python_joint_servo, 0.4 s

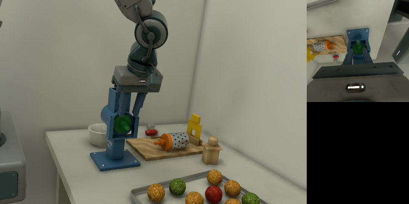R joints 50 16 34 127 15 45 -115, 420 -45 169, 3 34 -94, -100 5 -1, 30. Torso joints 552. Camera 95 -673 374, 52 82 -24, 86 -50 12
arm.servo_j([0.867, 0.273, 0.601, 2.218, 0.270, 0.789, -2.003])
arm.gripper.move(0.030)
torso.move(0.552)

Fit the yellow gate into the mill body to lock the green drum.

arm.servo_j([0.703, 0.315, 0.513, 2.017, 0.216, 0.811, -1.536])
arm.gripper.move(0.060)
